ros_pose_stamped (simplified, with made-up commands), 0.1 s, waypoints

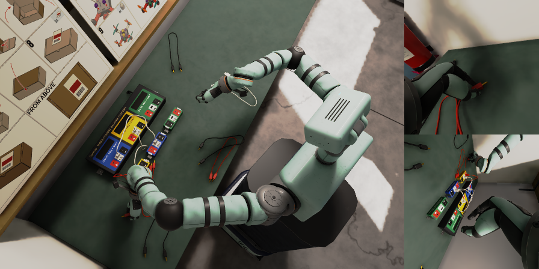R 520 41 213, 64 0 -77, 0 100 0, 10, tips 12 23 105, 13 56 106, 6 36 62. L 418 546 17, 20 33 -92, 86 -51 0, 2, tips 13 -29 105, 14 -50 106, 6 -37 55. Base. Camera 161 549 1333, 20 -32 -93, -73 -68 8
right_pose: {position: {x: 0.5197, y: 0.0415, z: 0.2131}, orientation: {x: 0.002, y: 0.940, z: -0.001, w: 0.342}}
right_gripper: {position: 0.0102}
right_thumb: {thumb_x: 0.0125, thumb_y: 0.0231, thumb_z: 0.1046}
right_index: {index_x: 0.0127, index_y: 0.0555, index_z: 0.1057}
right_middle: {middle_x: 0.0055, middle_y: 0.0363, middle_z: 0.0624}
left_pose: {position: {x: 0.4185, y: 0.5460, z: 0.0170}, orientation: {x: -0.850, y: -0.488, z: -0.171, w: 0.096}}
left_gripper: {position: 0.0020}
left_thumb: {thumb_x: 0.0133, thumb_y: -0.0287, thumb_z: 0.1046}
left_index: {index_x: 0.0136, index_y: -0.0497, index_z: 0.1055}
left_middle: {middle_x: 0.0058, middle_y: -0.0370, middle_z: 0.0549}
base: {forward: 0.0000, left: 0.0000, turn_left: 0.000}

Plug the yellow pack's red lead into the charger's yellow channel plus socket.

right_pose: {position: {x: 0.5199, y: 0.0414, z: 0.2137}, orientation: {x: 0.002, y: 0.940, z: -0.001, w: 0.342}}
right_gripper: {position: 0.0113}
right_thumb: {thumb_x: 0.0120, thumb_y: 0.0227, thumb_z: 0.1052}
right_index: {index_x: 0.0126, index_y: 0.0556, index_z: 0.1058}
right_middle: {middle_x: 0.0055, middle_y: 0.0362, middle_z: 0.0622}
left_pose: {position: {x: 0.4170, y: 0.5447, z: 0.0150}, orientation: {x: -0.821, y: -0.472, z: -0.281, w: 0.156}}
left_gripper: {position: 0.0008}
left_thumb: {thumb_x: 0.0133, thumb_y: -0.0317, thumb_z: 0.1036}
left_index: {index_x: 0.0136, index_y: -0.0467, index_z: 0.1045}
left_middle: {middle_x: 0.0058, middle_y: -0.0368, middle_z: 0.0579}
base: {forward: -0.0001, left: 0.0000, turn_left: 0.000}
